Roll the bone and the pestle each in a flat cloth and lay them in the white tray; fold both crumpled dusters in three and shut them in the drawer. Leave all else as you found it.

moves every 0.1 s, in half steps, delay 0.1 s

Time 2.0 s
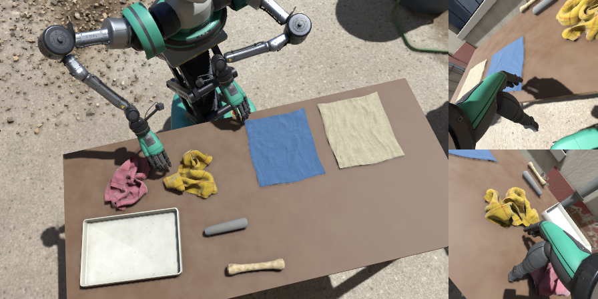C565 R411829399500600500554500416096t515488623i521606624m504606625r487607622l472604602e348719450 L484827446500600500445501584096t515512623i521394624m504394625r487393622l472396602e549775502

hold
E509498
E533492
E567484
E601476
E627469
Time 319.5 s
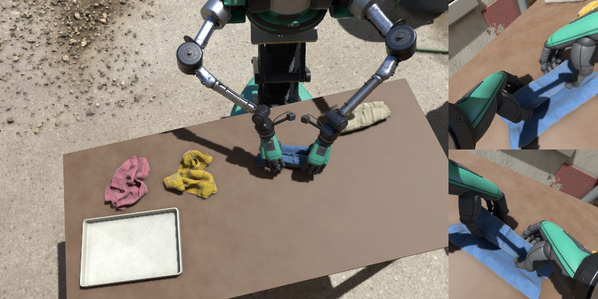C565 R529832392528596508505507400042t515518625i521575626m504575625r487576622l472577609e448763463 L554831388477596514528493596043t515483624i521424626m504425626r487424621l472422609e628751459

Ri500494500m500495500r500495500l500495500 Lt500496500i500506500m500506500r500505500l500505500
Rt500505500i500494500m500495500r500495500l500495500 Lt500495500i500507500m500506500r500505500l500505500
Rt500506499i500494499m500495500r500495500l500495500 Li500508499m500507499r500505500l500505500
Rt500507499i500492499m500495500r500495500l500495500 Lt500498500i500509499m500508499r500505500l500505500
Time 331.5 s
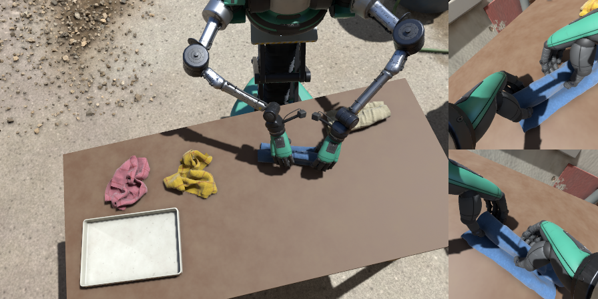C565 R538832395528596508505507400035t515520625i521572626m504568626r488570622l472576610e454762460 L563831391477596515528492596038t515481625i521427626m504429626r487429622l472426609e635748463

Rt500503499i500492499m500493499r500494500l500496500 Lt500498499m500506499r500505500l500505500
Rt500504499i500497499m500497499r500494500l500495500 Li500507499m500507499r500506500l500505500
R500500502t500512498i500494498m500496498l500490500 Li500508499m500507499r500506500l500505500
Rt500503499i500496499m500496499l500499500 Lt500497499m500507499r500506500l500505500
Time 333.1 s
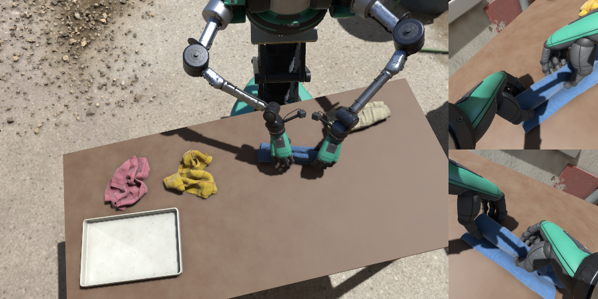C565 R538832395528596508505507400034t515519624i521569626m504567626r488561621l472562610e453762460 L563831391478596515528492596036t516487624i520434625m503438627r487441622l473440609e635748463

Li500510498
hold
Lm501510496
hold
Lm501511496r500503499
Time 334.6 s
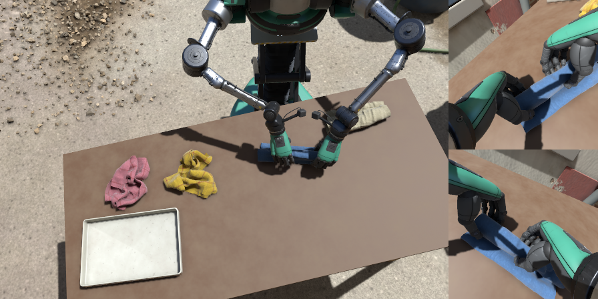C565 R538832395528596504505503400033t515520624i521569626m504567626r488561622l472562610e453763461 L563831391477597510528497596036t516487624i521435625m503438627r487441622l473442609e636748464

R502500514464500504500 L502502516464500504500
R502500514462500504500 L500502516462500506500
R502500514460500502500 L500502516462500506500t500473495
R502500514460498502500e492530514 L500502516460500506500
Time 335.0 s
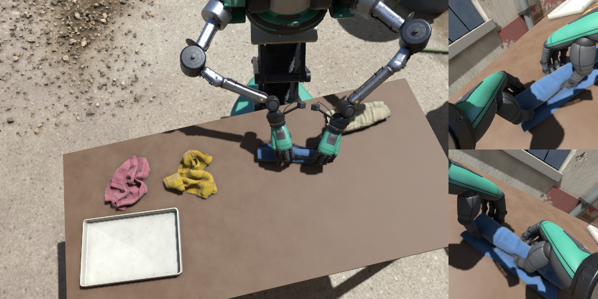C565 R538832397524595482505480402033t515520624i521570626m504567626r488561622l472562610e450767463 L563830393475596488528520594036t517487624i521434625m503438627r487441622l473442609e644756470

R502498514460500504500e496528512 L500502516460500504500
R502498512462500504500e500528510 L500502514462500506500
R504498512464500502500e502528508 L500502512466500506500i500511497
R502496510470498502500 L500502512470500504500
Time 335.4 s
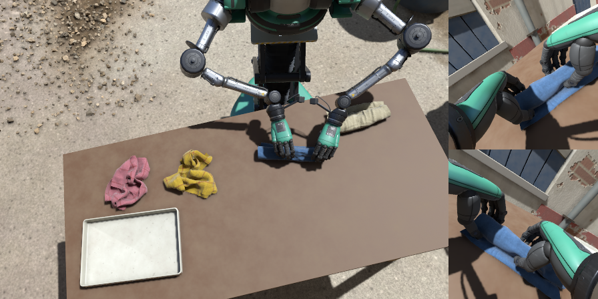C565 R538831399522588457507455411033t515520624i521569626m504567626r488561622l472562610e449773466 L564830395472588463527545585036t517487625i521434625m503438627r487441622l473442609e650770479

R502496508478500502500 L498502510478500502500
R502498504484500502500i500488497 L498502506484500502500t500473495
R502498502
hold
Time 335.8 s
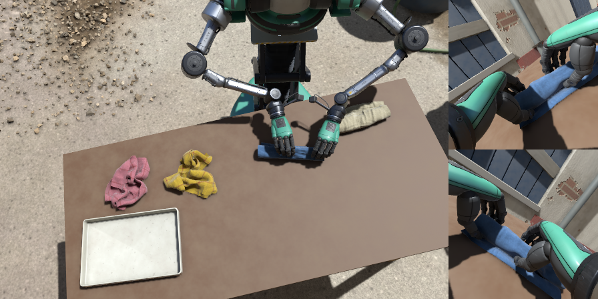C565 R539831400520580443508441420033t515520624i521568626m504567626r488561622l472562610e449777467 L564829396470581449526559577036t517487625i521434625m503438627r487441622l473442609e651777484

hold
hold
R502498500t501521495i500490497m500493497r500501500l500502500 L498502502t499475496i500509498m501508497r500501500l499498500
R502494500504500500500t501510498i500499499m500501498r500509501l500510501 L498500502502500500500t499486499i500499500m501497499r500491500l499489501
R500492500508500498500t500497500i500509500m500511499r500516500l500515500 L498498502508500500500t498498500i500487500m500484499r500482500l499480501
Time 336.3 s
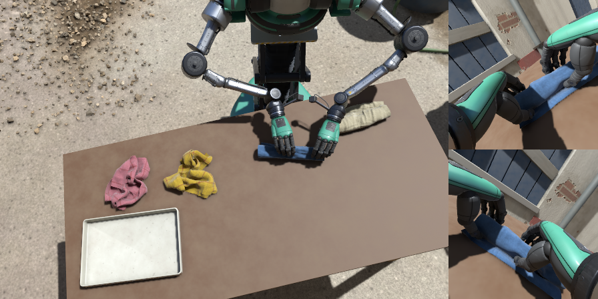C565 R539831400520579442508440420033t515520624i521568626m504567626r488561622l472562610e449777467 L564829396470580448526559576036t517487625i521434625m503437627r487441623l473442609e651777484

R500492500512500498500t500492500i500512500m500513499r500513500l500513500 L498494500512500500500t498504500i500486500m500487498r500479499l500477500e500476486
R498496498518500498500i500512500m500512500r500510499l501512499 L498492498518500498500i500487499m500485498
R498498498526500498500i500506500m500505500r500507500l501508499 L500496496526500496500i500494500r500492499l501492499
R498498494532500498500r500505500 L500500494532500496500m500495500
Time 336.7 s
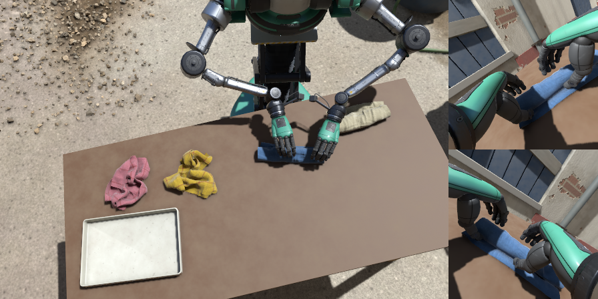C565 R539830400521583449507446416050t515514624i521579625m504580625r488577622l472579610e449775466 L564829396470584454526553581052t515488625i521419626m504422625r487420622l472418610e651773482

R498500492538500498500e500466490 L500500492536500496500
R498502492540500496500e504462488 L498502492540500496500
R500502492540500496500 L500500492540500494500
R500504492538500496500 L500504494540500494500
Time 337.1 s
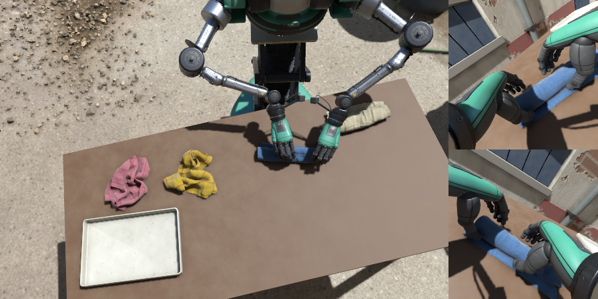C565 R539830400524593470506468405054t515512624i521582625m504581625r488582622l473584609e448769465 L564829395473593476528532591058t515490625i521417626m504417625r487417622l473415610e649763475

R498504492538500496500 L500504492538500496500
R498504492536500496500 L500504492536500496500
R498504494532500496500 L500504492532498496500
R500504496524500498500 L500502494526498496500e470474478
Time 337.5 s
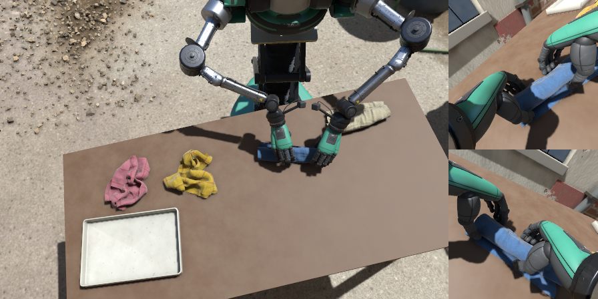C565 R539831399527596495505494400054t515512624i521582625m504581625r488582622l473584609e450765463 L564831395476597501529506596058t515490625i521417626m504417625r487417622l473415610e642751468

R500502498518500498500e510488492 L500502498518500498500
R500500500510500500500 L498500500510500500500
hold
hold
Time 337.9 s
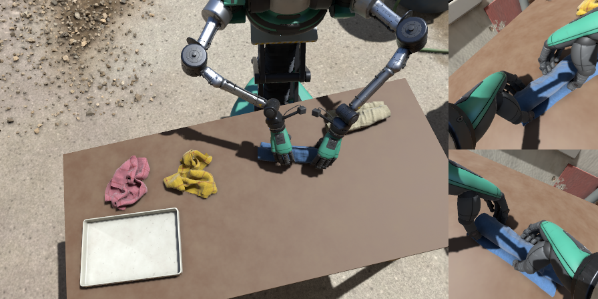C565 R539832398528596508505507400054t515512624i521582625m504581625r488582622l473584609e452762461 L564831394478596514528492596058t515490625i521417626m504417625r487417622l473415610e637748465

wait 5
R500500500
hold
hold
hold
L502494502498502498500t500494500i500505500m500505500r500506500l500504500
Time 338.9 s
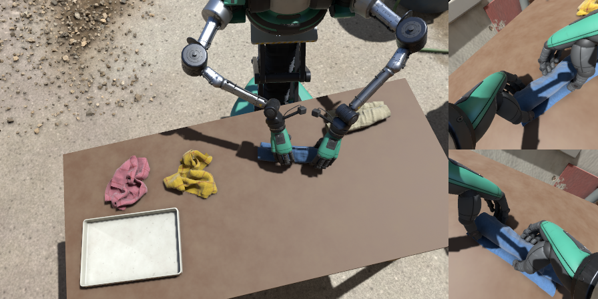C565 R539832399528596508505507400054t515512624i521582625m504581625r488582622l473584609e452762461 L563831395477596514528492596058t515490625i521417626m504417625r487417622l473415610e637748465

L502488502494504498500t500489500i500511500m500511500r500511500l500510500
R500498502 L502476502488508496500t500495500i500502500m500501500r500505500l500505500
R500496502 L502466502482510494500t500499500i500501500m500501500l500499499
R500494500 L504456502478514492500t500496500i500504500m500504500r500502500l500501500e514472514
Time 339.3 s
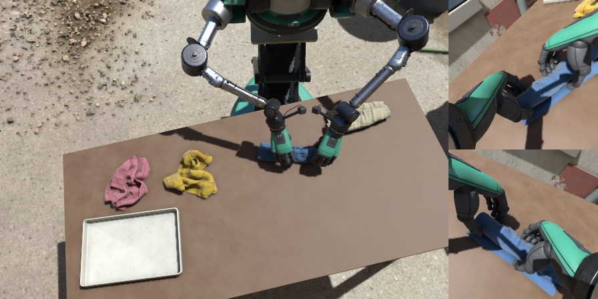C565 R539832399528596508505507400054t515512624i521582625m504581625r488582622l473584609e452762461 L564828395480597510532497595045t515483625i521423626m504423625r487424622l473422610e638747465

R500494500498500500500 L508456502476518492500t500494499i500506499m500504500r500506500l500507500e520478518
R500496502496502502500 L512464502476522498500t500499500i500503500m500501500r500502500l500502500e528490524
R498498502496502504500 L516476502478524504500t500497500i500502500m500501500r500503500l500504500
R500494502494504506500 L520482500480524508500t500492498i500505499m500503499r500499500l500499500
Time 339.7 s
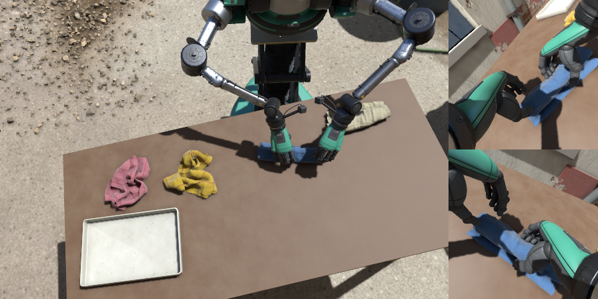C565 R539831399527596507504506400054t515512624i521582625m504581625r488582622l473584609e452762461 L566820394483599496543511589038t515479624i521427625m504425625r487427622l473425609e642743469

R500498504492504506500 L522488500482526510500t500498500i500502500m500501500e532516528
R498498504492504506500 L522492498482526512500t500502500i500499500m500501500l500499500e530520528
R496498502492502506500 L522494496482524512500e526530524
R498496502492502506500 L522492494482524512500i500498500e528550528
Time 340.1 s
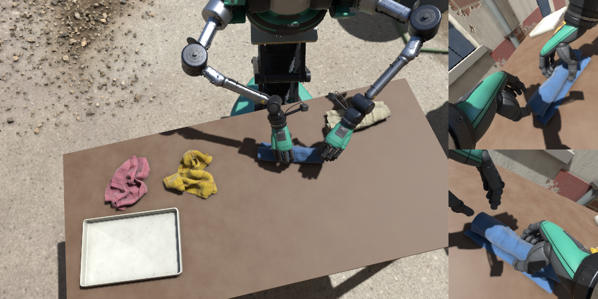C565 R538831399523597501502501400054t515512624i521582625m504581625r488582622l473584609e452762461 L570818394475596487557526578034t515477624i521429625m504427625r487427622l473425609e649746475

R500502504494502506500 L522496498482526510500e530580534
R500498502492504506500 L524492496482526512500
R498496502492504506500 L526492498480528512500
R496498504492504508500 L526494498480528512500
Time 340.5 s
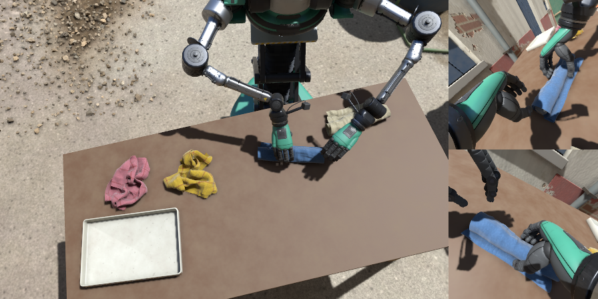C565 R538830399519598496500495400054t515512624i521582625m504581625r488582622l473584609e453762461 L574816393465592481567539563035t515478624i521428625m504428625r487427622l473425609e654758481

R498498504492504508500 L524492496480528512500
R498500504492504506500 L520494496482528514500
R498500502492502506500 L518496496482528516500
R498500502492502504500 L514504498484528516500
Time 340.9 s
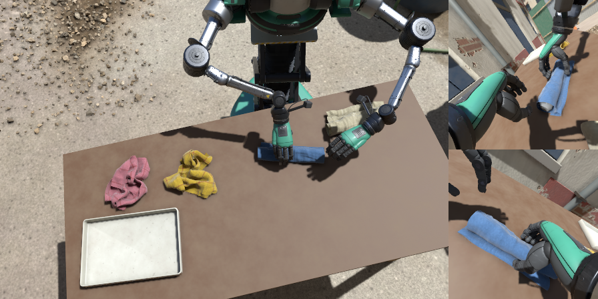C565 R537830400514598490498490401054t515512624i521582625m504581625r488582622l473584609e454762460 L578815392453585477573552544035t515478624i521428625m504428625r487427622l473425609e655770485

R500498504492502504500 L510512500488528516500e470552490
R500500504490500502500 L504522502490528518500e460558482
R500500504490500502500 L500528502494528520500e450556476
R500504504490500502500 L498530502494528520500e442548468
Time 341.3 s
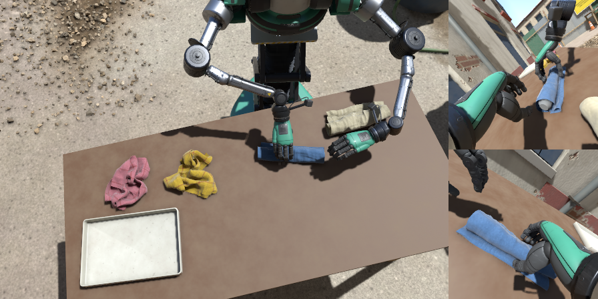C565 R537830400512598483497484401054t515512624i521582625m504581625r488582622l473584609e454763460 L580817392438576481573564524035t515478624i521428625m504428625r487427622l473425609e649781484

R502502502490500500500 L498528502496530518500e434540460
R500502502492500500500 L498528504496528518500e430530458
R498502502492500500500 L498524504496524516500e430520456
R500498502494500502500 L498518502498518512500e438508462
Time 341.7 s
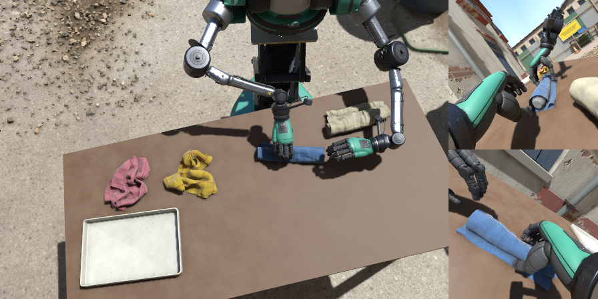C565 R537831400511597477497477403054t515512624i521582625m504581625r488582622l473584609e454764460 L579823393426567492566574508035t515478624i521428625m504428625r487427622l473425609e637789476

R500500502496500502500 L498510502498512506500e454502470
R500500502498500500500 L500506502500506502500
R500500500
hold
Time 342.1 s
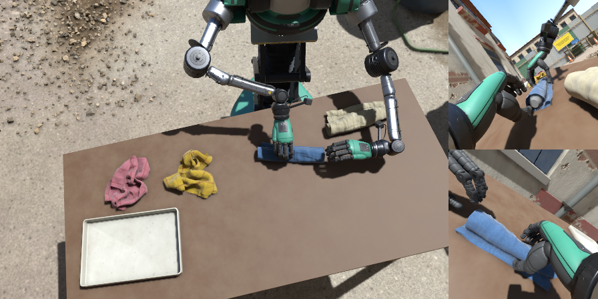C565 R537831400510596475497475403054t515512624i521582625m504581625r488582622l473584609e454764460 L579825393423563497563578503035t515478624i521428625m504428625r487427622l473425609e627790471

L500500500500500500500
hold
hold
hold
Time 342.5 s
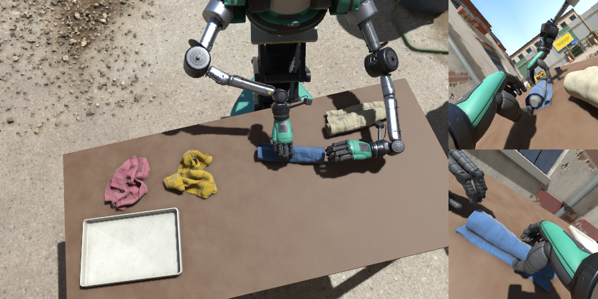C565 R537831400511596475497475403054t515512624i521582625m504581625r488582622l473584609e454765461 L579825393423563497563578503035t515478624i521428625m504428625r487427622l473425609e627790470

R500500500
R500502498
R500504496
R500504496
R500504498
R500504500
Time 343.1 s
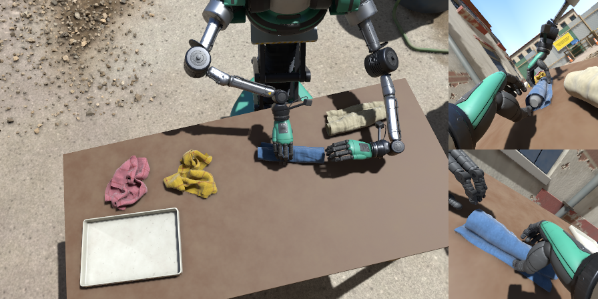C565 R537832400511596475498475403054t515512624i521582625m504581625r488582622l473584609e454765460 L579825393423563497563578503035t515478624i521428625m504428625r487427622l473425609e627790470

R500504500
hold
hold
hold
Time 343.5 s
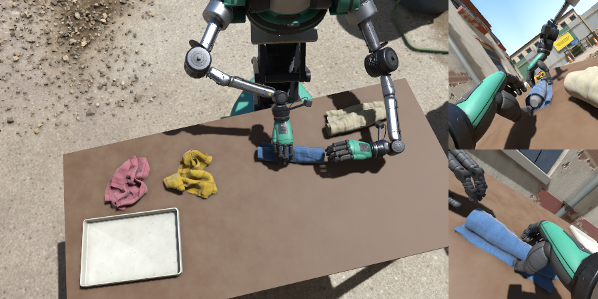C565 R537832400511596475497475403054t515512624i521582625m504581625r488582622l473584609e455765460 L579825393423563497563578503035t515478624i521428625m504428625r487427622l473425609e627790470

R500500500
R500502500
R500506500
R500506498
R502506498
R502506498
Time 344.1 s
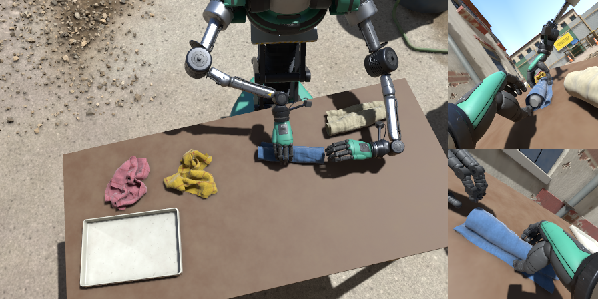C565 R537833399511596475497475403054t515512624i521582625m504581625r488582622l473584609e455766460 L579825393423563497563578503035t515478624i521428625m504428625r487427622l473425609e627790470

R500506500
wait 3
L498498500t500502500i500498500m500498500r500498500l500498500
L496500500
Rt501499501 L494502500t500502500
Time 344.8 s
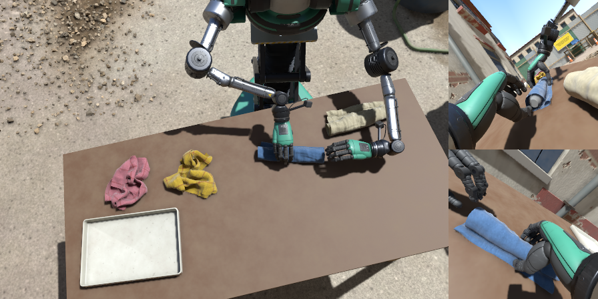C565 R537833399511596475498475403053t515513624i521582625m504581625r488582622l473584609e455766460 L579825394423563497563578503036t515479624i521427625m504427625r487426622l473424609e627790471

L492502498
L490502498
Rt501498500 L488504498
L488504500
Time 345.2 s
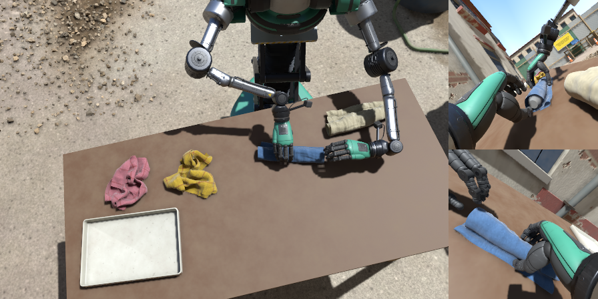C565 R537833399511596475498475403053t515513625i521582625m504581625r488582622l473584609e455766460 L577825394423563497563578503039t515480624i521426625m504426625r487425622l473423609e626790471

L488504500
L488502500
L488502500
L488502498
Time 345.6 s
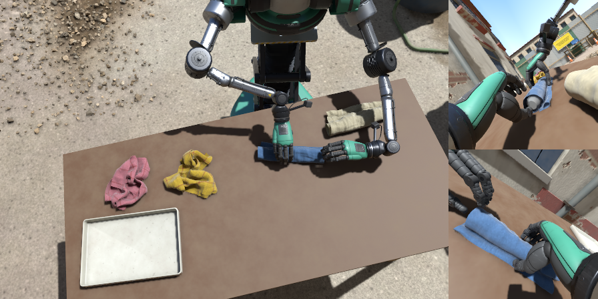C565 R537833399511596475498475403054t515513624i521582625m504581625r488582622l473584609e455766460 L575826394423563497563578503040t515480624i521426625m504426625r487425622l473423609e626791471

L488504498
Rt501498500 L488502500
L488502500
L488500500
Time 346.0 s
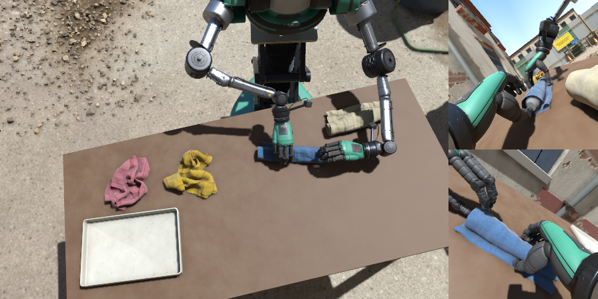C565 R537833399511596475498475403054t515513624i521582625m504581625r488582622l473584609e455766460 L572827394423563497563577503040t515480624i521426625m504426625r487425622l473423609e625792471

L488498500
L488500502
L488500502
L486500502
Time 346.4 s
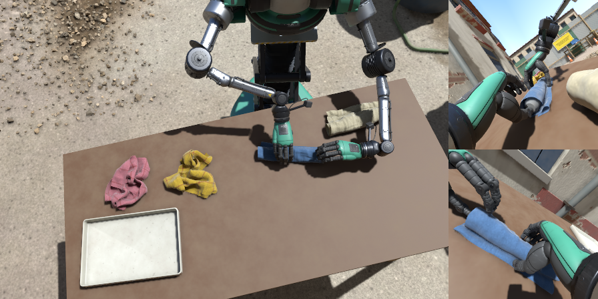C565 R537833399511596475498475403054t515512624i521582625m504581625r488582622l473584609e455766460 L570827394423563497563577503040t515481624i521426625m504426625r487425622l473423609e625793471

L486500500
L488500500
L488500500
L488500502t501499500
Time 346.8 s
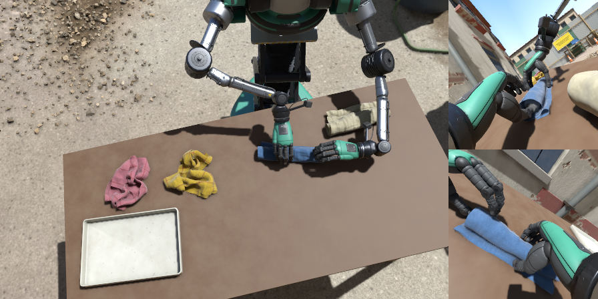C565 R537833399511596475498475403054t515512624i521582625m504581625r488582622l473584609e455766460 L567827394423563497563577503040t515481624i521426625m504426625r487425622l473423609e625793472

L486500502
Rt502498501 L486500502
L486500500
L488500500t500499500
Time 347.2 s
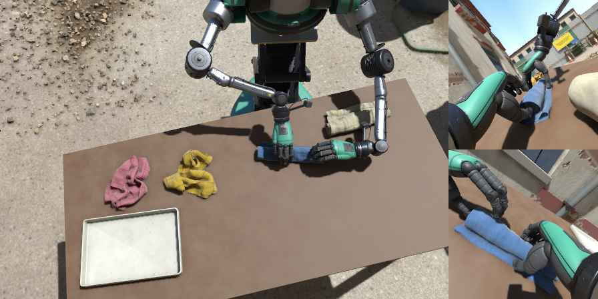C565 R537833399511596475498475403054t515512624i521582625m504581625r488582622l473584609e455766460 L565827394423563497563577503040t515481624i521426625m504426625r487425622l473423609e624794472

L488500500
Rt501497500 L488500502
L488500502t500498500
L490500500
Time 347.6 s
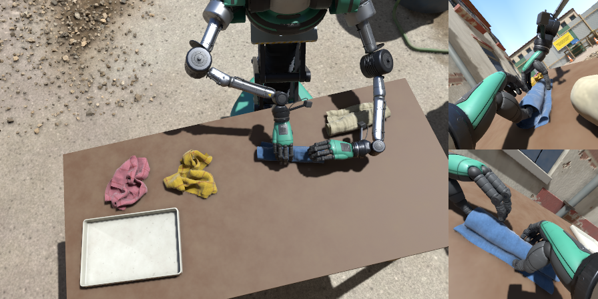C565 R537833399511596475498475403054t515513625i521582625m504581625r488582622l473584609e455766460 L562827395423563497563577503040t515481624i521426625m504426625r487425622l473423609e624795472

L492500500
L494500500
hold
hold
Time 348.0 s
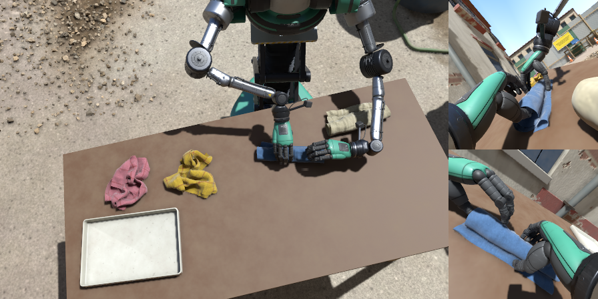C565 R537833399511596475498475403054t515512625i521582625m504581625r488582622l473584609e455766460 L561827395423563497563577503039t515480624i521426625m504426625r487425622l473423609e624795473

hold
L502500500
Rt501497500 L506500498t500500501
L514500498
L520500496t500501500
L526500496
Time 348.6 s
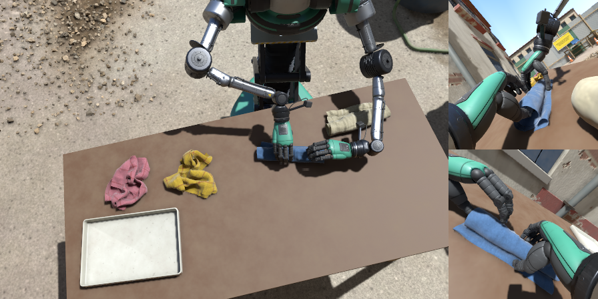C565 R537833399511596475498475403054t515512625i521582625m504581625r488582622l473584609e455766460 L562827395423563497563578503039t515480625i521426625m504426625r487425622l473423609e624795473

L528498496
L532498496
Rt501498500 L532498496
L532500496e504486490
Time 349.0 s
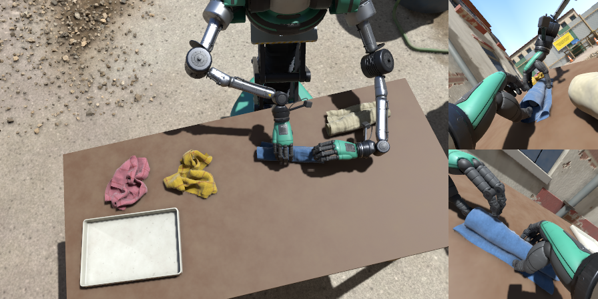C565 R537833399511596475498475403054t515512625i521582625m504581625r488582622l473584609e455766460 L567826394423563497563578503040t515481625i521426625m504426625r487425622l473423609e624794472

L530500496e504486490
L528500496
L524500498
Rt501497500 L516500498
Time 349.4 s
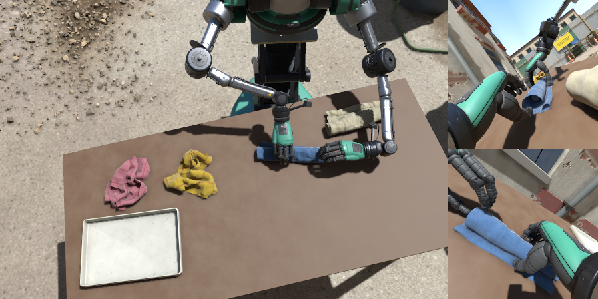C565 R537833399511596475498475403054t515512624i521582625m504581625r488582622l473584609e455766460 L574826393422563497563578503040t515481625i521426625m504426625r487425622l473423609e625791471

L510500498
hold
hold
hold
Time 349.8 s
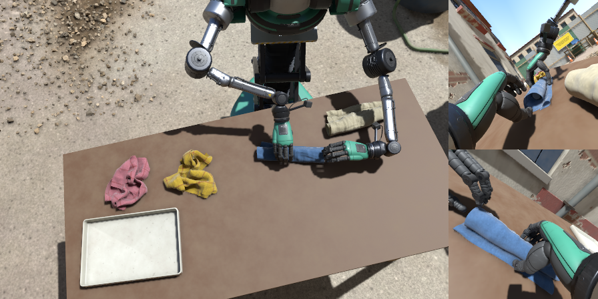C565 R537833399511596475498475403054t515512624i521582625m504581625r488582622l473584609e455766460 L576826393423563497563578503040t515481625i521426625m504426625r487425622l473423609e625791470

Rt501492500i500505500m500505500r500505500l500504500 L500496500500498498500t500505500i500495500m500494500r500495500l500495500
R500504500t501491500 L500492498502494496500t500511500i500489500m500489500r500489500l500489500
R500500500t501490500 L502484498502488492500t500512500i500488500m500488500r500488500l500491500
R500496502l500501500 L502478498502482488500
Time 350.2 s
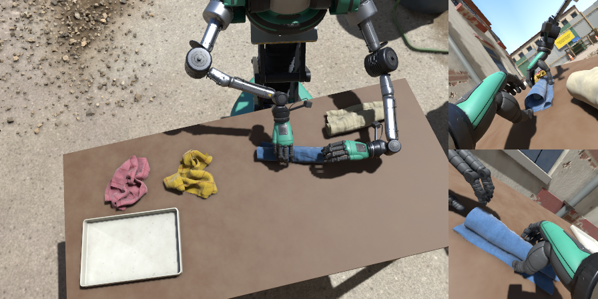C565 R537833399511596475498475403061t516509624i521586625m504585625r488586622l473588609e455766460 L576825393424565495565576505055t515488625i521418625m504418625r487417622l473414610e627791471

R500492502t500493500l500501500 L502470498504476484500l500497499
R500488500 L500464500504472482500
R500486500t499500500 L500462500504472480500
R500484500t499504500 L498464500506472482500
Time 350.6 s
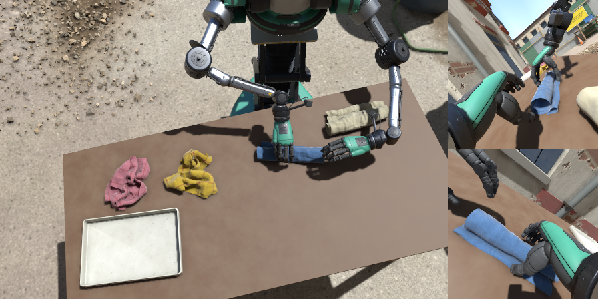C565 R537831399511596475497475403069t516502624i521586625m504586625r488587622l472589609e455765460 L577820392434573485571568518066t515494625i521413625m504413625r487412622l473410609e639791480

R500484500t499505500 L494468498506470482500e548464526
R498486500500498500500 L488474500508470482500
R494486500500498498500t500502500 L480480502510472484500
R492486500500496496500 L472490506514472488500
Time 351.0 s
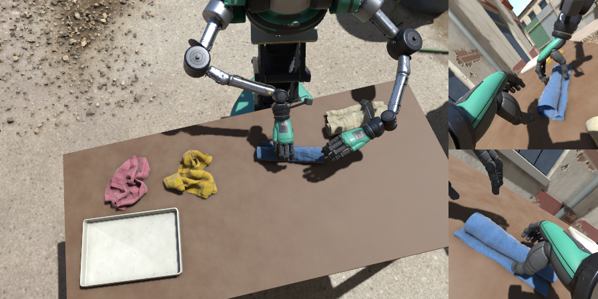C565 R537829399511596475498475403065t515506624i521586625m504586625r488587622l472589609e454764461 L576814391448582477574557537066t515494625i521413625m504413625r487412622l473410609e649784486

R490484500502496494500 L464498508516472490500
R490484502502496494500 L462504510518472490500
R490484500502496494500 L460504510520472492500
R492486500502494494500 L460504510520470492500
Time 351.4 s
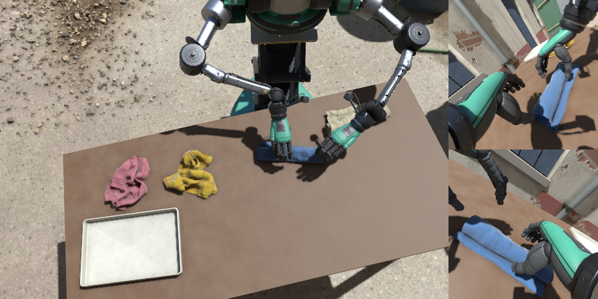C565 R535826399515596476500476403064t515507624i521586625m504586625r488587622l472589609e450763462 L569814393459589478569546556066t515494625i521413625m504413625r487412622l473410609e652777485

R492488500 L460506510520470492500
R490490502500496496500 L462508508518470492500e488480474
R488492502500496494500e482490510 L464510506516470496500e482498476
R486494500502494494500 L468512502516468498500
